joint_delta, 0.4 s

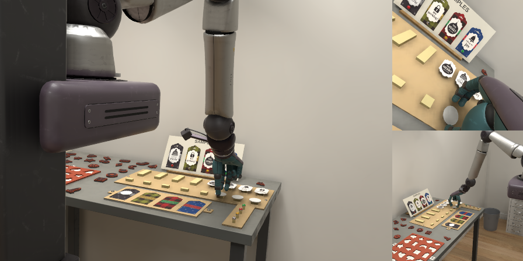R joints 20 69 8 95 -15 -21 -5, 592 -80 28, 2 0 -100, 100 1 2, 40, tips 15 20 125, 24 75 126, 7 75 125, -10 40 66, -21 39 59. Torso joints 832. Base. Camera -393 -373 348, 92 36 -15, 37 -93 6

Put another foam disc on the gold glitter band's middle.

R494518494490505488497501t500500500i500499499m500500500r500500500l500500500 B500500500
